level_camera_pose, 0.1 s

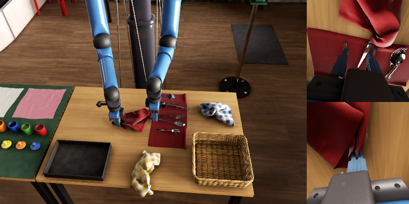R -236 1142 952, 0 100 -1, -10 -1 -100, 3. L -26 1080 949, 0 100 1, 10 -1 99, 44. Base. Camera 1156, -2 72 70, 100 3 0
R441786488500600499490499400003 L493770487500600501510499599044 B500500500

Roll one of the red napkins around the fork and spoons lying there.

R441786488500600500490500400000 L484770484500600500510500599044
